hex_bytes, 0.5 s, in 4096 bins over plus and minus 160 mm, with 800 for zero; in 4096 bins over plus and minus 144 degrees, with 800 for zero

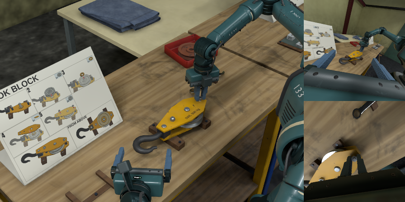R 176 908 1143, -1 100 1, 93 0 37, 16. L -19 735 693, 13 7 99, 99 -7 -12, 110. Base. Camera 996, 0 63 78, 100 0 0

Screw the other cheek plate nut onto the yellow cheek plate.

800805804800805AB4FFF800800800800800800000800800800
